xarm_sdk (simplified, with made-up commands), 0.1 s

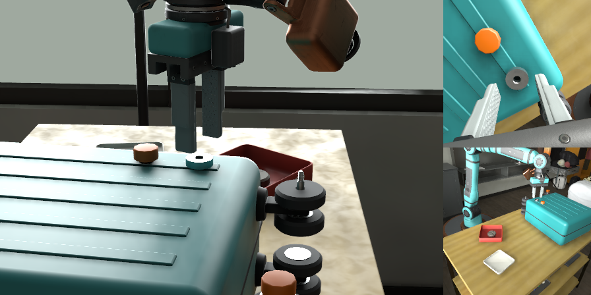R 705 131 208, 0 0 -100, -53 -85 0, 42. Camera 717 856 463, -4 -94 -35, -100 5 0
arm.set_servo_cartesian([705.3, 130.7, 207.9, 179.8, 0.0, -32.3])
arm.set_gripper_position(328)

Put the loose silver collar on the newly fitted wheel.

arm.set_servo_cartesian([704.9, 129.7, 195.6, 179.8, 0.0, -32.3])
